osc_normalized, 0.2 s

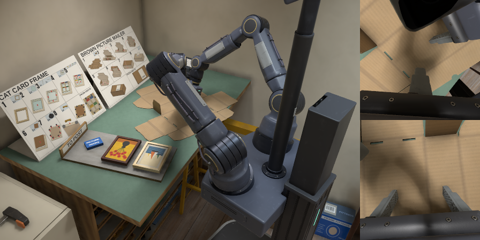R 537 -125 898, 7 40 -91, 98 -18 0, 90. L 478 -45 961, -8 -6 -100, -78 -62 10, 0. Base. Camera -393 897 1803, 56 -59 -58, -73 -68 0

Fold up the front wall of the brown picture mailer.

[0.000, 0.000, 0.000, 0.000, 0.000, 0.000, -0.64, -0.234, 0.016, -0.012, -0.010, 0.021, -0.387, 0.99, 0.000, 0.000, 0.000]
